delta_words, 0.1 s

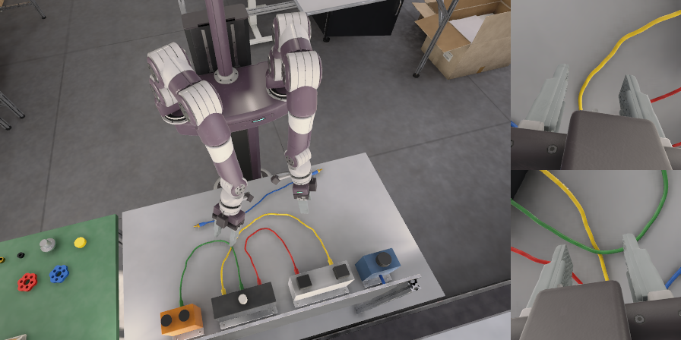R -147 964 326, -21 87 -45, -84 7 53, 54. L 135 966 444, 17 94 -31, -25 -26 -93, 54. Base. Camera 1073, -4 85 52, 100 5 0

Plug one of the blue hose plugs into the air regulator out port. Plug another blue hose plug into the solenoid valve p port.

R left 27 down 3 away 34 cw 12 tipleft 3 open 3 L right 13 down 5 away 55 tipaway 5 ccw 15 tipright 2 open 3 B500500500
